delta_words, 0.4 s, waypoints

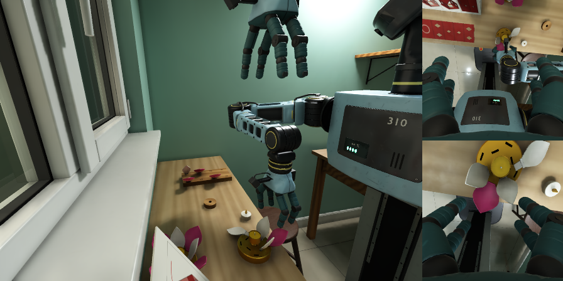R 177 367 475, -1 100 0, -37 -1 93, 68, tips 19 -42 131, 19 42 131, -19 41 131, -19 -41 131. L 110 -13 391, 0 100 0, -29 0 96, 112, tips 19 66 131, 19 -66 131, -19 -66 131, -19 66 131. Base. Camera 498, -1 30 95, 100 3 0

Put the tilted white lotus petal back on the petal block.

R left 55 up 1 away 30 tipnear 3 ccw 56 tipleft 3 close 1t500499500i500500500m500500500r500500500 L away 1 tipaway 0
